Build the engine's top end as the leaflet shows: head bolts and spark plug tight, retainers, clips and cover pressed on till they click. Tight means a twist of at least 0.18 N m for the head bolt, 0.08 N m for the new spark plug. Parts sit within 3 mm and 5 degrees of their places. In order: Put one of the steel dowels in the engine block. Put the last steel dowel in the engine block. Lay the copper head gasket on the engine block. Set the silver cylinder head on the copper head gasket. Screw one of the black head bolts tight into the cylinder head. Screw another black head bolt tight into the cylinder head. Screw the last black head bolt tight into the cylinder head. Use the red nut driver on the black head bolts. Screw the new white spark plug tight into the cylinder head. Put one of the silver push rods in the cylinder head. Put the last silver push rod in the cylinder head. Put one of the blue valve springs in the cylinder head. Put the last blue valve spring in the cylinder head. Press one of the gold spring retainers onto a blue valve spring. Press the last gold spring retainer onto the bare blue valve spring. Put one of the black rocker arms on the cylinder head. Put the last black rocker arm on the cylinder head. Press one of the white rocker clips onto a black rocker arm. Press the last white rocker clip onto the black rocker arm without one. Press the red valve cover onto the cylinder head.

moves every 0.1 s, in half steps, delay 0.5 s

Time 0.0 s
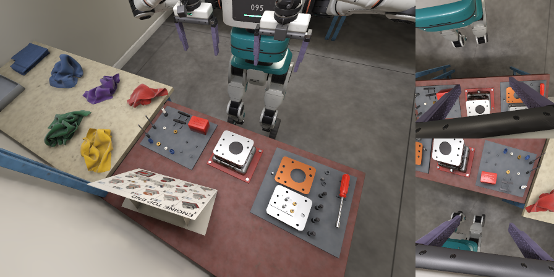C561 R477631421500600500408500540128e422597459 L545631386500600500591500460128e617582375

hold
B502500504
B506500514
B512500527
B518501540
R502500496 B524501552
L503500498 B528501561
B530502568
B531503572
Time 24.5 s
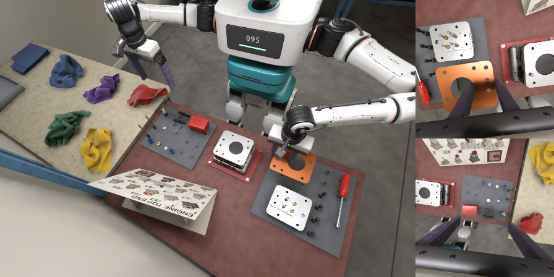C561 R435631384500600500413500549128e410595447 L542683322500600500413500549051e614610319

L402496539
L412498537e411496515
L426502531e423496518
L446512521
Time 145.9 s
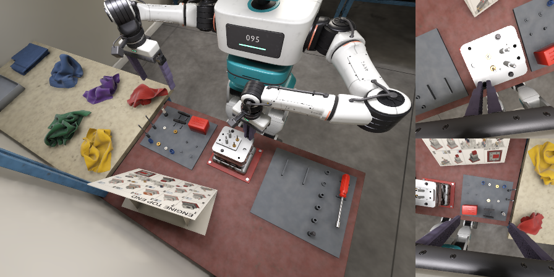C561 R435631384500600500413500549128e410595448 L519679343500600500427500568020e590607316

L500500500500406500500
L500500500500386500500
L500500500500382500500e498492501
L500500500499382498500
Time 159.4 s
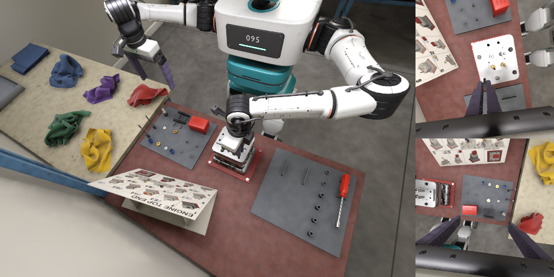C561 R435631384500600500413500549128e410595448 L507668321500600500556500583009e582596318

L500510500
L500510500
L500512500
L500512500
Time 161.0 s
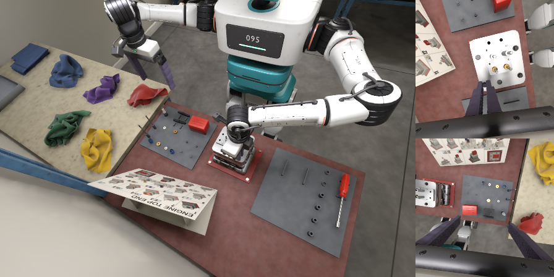C561 R435631384500600500413500549128e410595448 L507678321500600500556500583009e581600317

L500502500500594500500
L501502502500614500500e499510498
L501502502500618500500
L501502502500618500500e502508499
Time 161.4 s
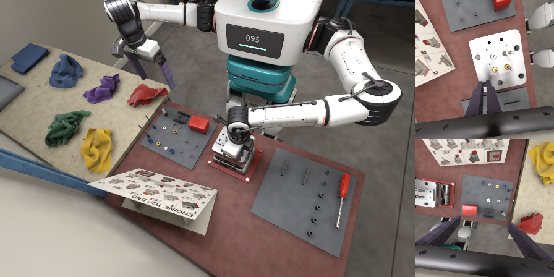C561 R435631384500600500413500549128e410595448 L507679321500600500558500581009e581600317

L503502500500618500500
L503502500500618497500e497504500
L503502500499618498500
L503502500500618500500
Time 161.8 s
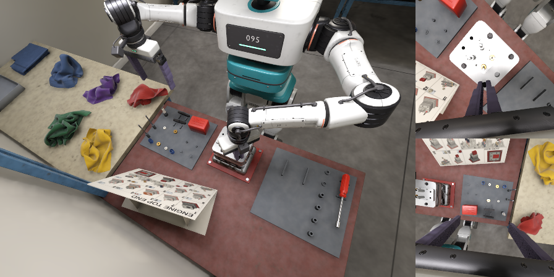C561 R435631384500600500413500549128e410595448 L507679321500600500596500526009e582602317

L503502500502616499500e497506500
L503502500499616498500
L503502500499618498500
L503502500500618500500e502508499
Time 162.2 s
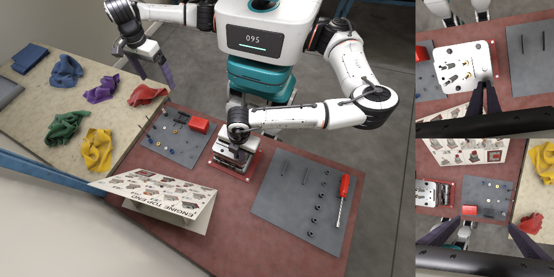C561 R435631384500600500413500549128e410595448 L507679321500600500573500432009e582604316

L503502500500618500500
L503502500499618498500
L504502499499618498500e500502500
L504502499500618497500
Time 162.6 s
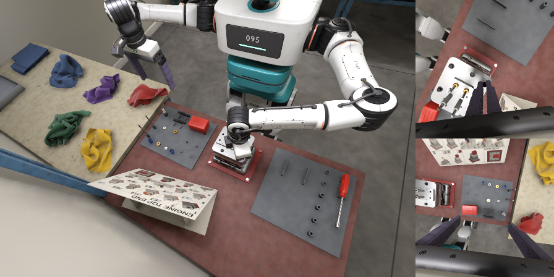C561 R435631384500600500413500549128e410595448 L507679321500600500504500400009e582605316

L504500499500612497500
L503500500500584500500
L502500499500552500515e500498500
L502500499500524500506
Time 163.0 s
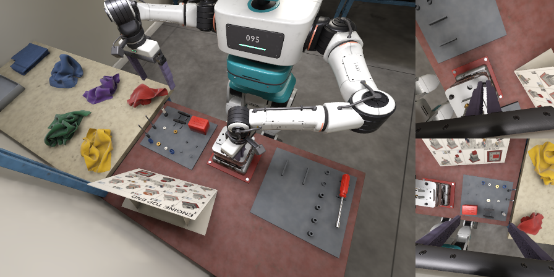C561 R435631384500600500413500549128e410595448 L507679321499600500417499444009e582607316

hold
hold
hold
L502500499
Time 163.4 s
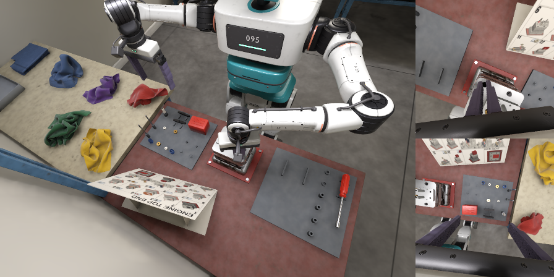C561 R435631384500600500413500549128e410595448 L507679321500600500400500505009e582608316

L500500500500492500500
L500500500500450500500
L498500501500406500500
L498500501500386500500e498490501
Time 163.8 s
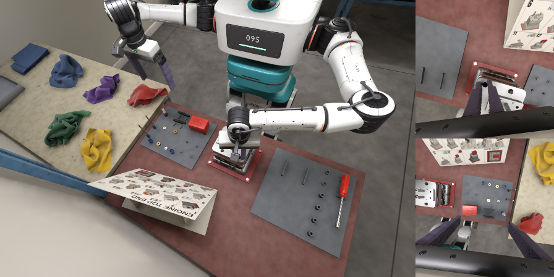C561 R435631384500600500413500549128e410595448 L507679321500600500400500507015e582608316

L500498500500382500500
L500498500500382500500
L500500500502382499500e496494501
L500500500502382499500
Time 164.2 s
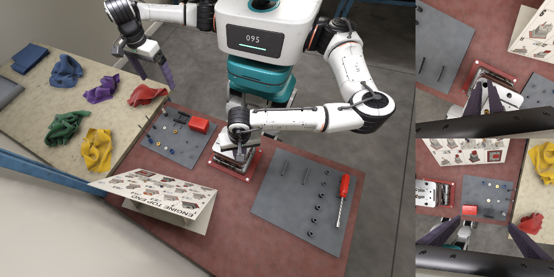C561 R435631384500600500413500549128e410595448 L507679321500600500404500471015e582608316

L500498500500382500500
L500500500500384500500e498492501
L500500500500384500500
L500500500500382500500
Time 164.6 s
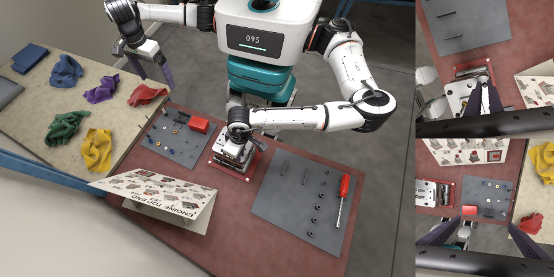C561 R435631384500600500413500549128e410595448 L507679321500600500453500412015e582607316

L500500500500382500500e498490501
L500500500500382500500
L500498500500382500500
L500500500500382500500e501490502
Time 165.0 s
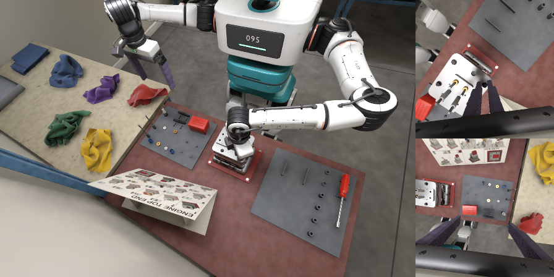C561 R435631384500600500413500549128e410595448 L507679321500600500549500413015e582605316

L500500500500382500500
L500500500500382500500
L500498500500388500500e501490502
L500498500500416500500
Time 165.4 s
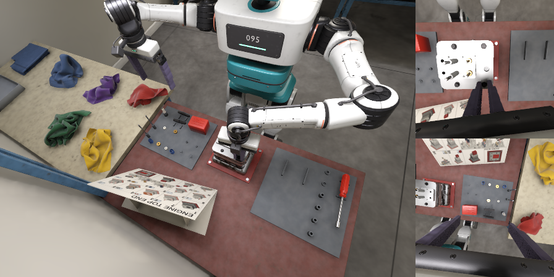C561 R435631384500600500413500549128e410595448 L507679321500600500599500485015e582603317

L498500501500448500485
L500502500500476500500
hold
hold
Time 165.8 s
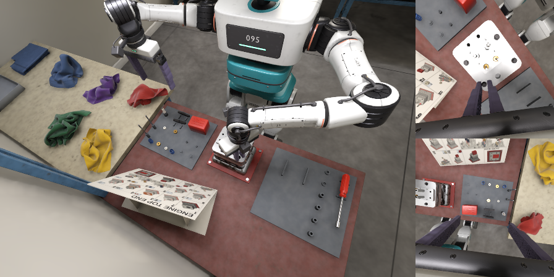C561 R435631384500600500413500549128e410595448 L507679321500600500574500567015e581601317

hold
hold
hold
hold
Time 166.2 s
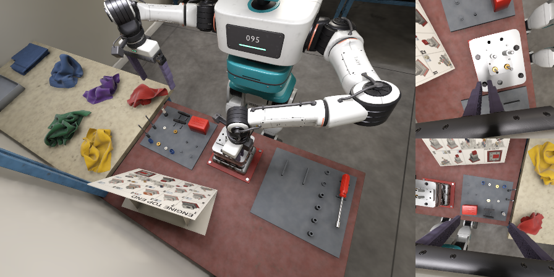C561 R435631384500600500413500549128e410595448 L507679321500600500556500583009e581601317

L501500502500550500500e500500500
L501500502500600500500
L501500502500616500500
L501500502500616500500e502506499
L501500502502618499500
L501500502502618499500
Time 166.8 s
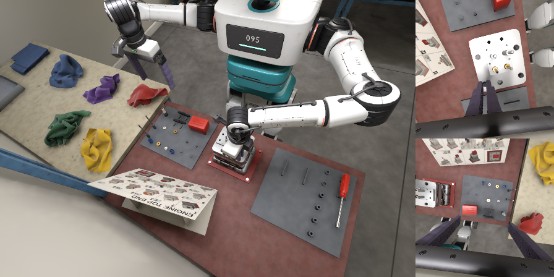C561 R435631384500600500413500549128e410595448 L507679321500600500568500573009e581601317

L501500502502618499500e502508499
L502500503500618500500
L504500502500618500500
L504500502502618499500e497504500
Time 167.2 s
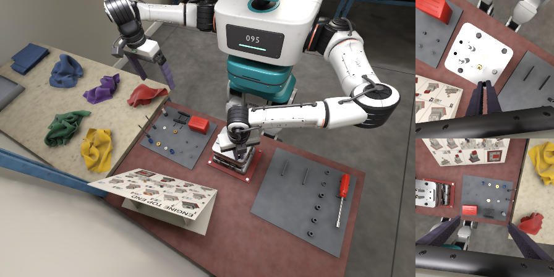C561 R435631384500600500413500549128e410595448 L507679321500600500600500493009e582603317

L504500502500618497500
L503500500499618498500
L504500499499618498500e500502500
L504500499500618500500
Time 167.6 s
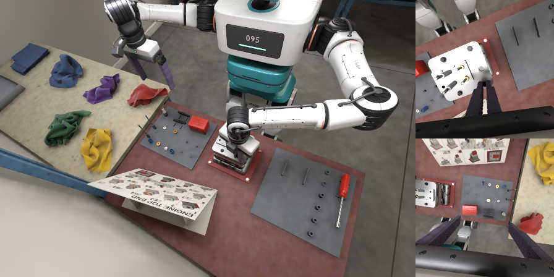C561 R435631384500600500413500549128e410595448 L507679321499600500557500418009e582605316

L504500499499618498500
L504500499499618498500
L504500499499618498500e500502500
L503500498500612500500
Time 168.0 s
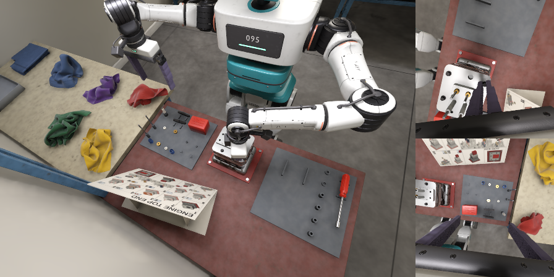C561 R435631384500600500413500549128e410595448 L507679321500600500471500404009e582606316

L503500498500584500500
L503500498499552498514
L503500498499524498506
hold
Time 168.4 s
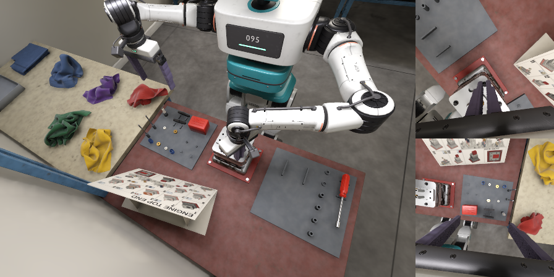C561 R435631384500600500413500549128e410595448 L507679321500600500412500453009e582608316

hold
hold
hold
L498500501500492500500
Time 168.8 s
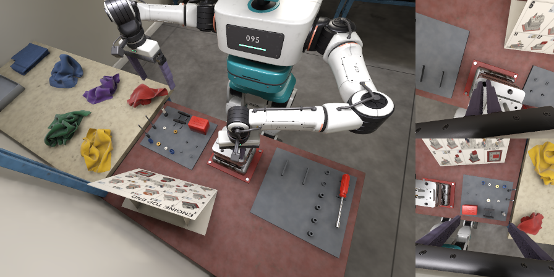C561 R435631384500600500413500549128e410595448 L507679321500600500400500507019e582608316

L498500501500450500500e496492501
L500500500500406500500
L499498498500386500500
L500500500500382500500e503494500
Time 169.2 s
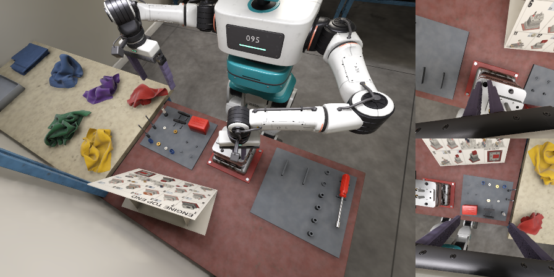C561 R435631384500600500413500549128e410595448 L507679321500600500400500507015e582608316

L500500500500382500500
L500500500500382500500e503494500
L500500500500382500500
L500500500500384500500e498490501
